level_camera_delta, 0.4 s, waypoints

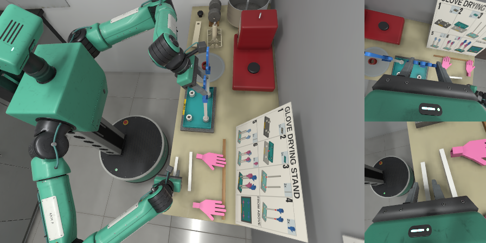R -159 890 128, 8 82 57, 99 0 -14, 36. L 5 585 398, 54 84 -6, -11 0 -99, 58. Base. Camera 1739, -12 91 40, 99 13 0

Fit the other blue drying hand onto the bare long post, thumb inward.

R500514504 L501501500501501501519 B500500500
